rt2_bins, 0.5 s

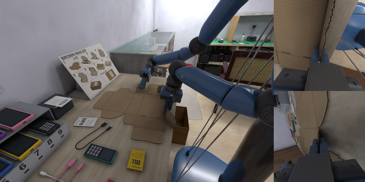R 533 -139 849, 10 83 -56, 14 -56 -81, 9. L 328 42 847, 12 2 -99, -98 -14 -12, 7. Base. Camera 266 567 1266, 34 -79 -51, -93 -37 -3

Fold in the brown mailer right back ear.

0 121 126 133 135 70 142 230 128 128 128 128 128 128 255 128 128 128
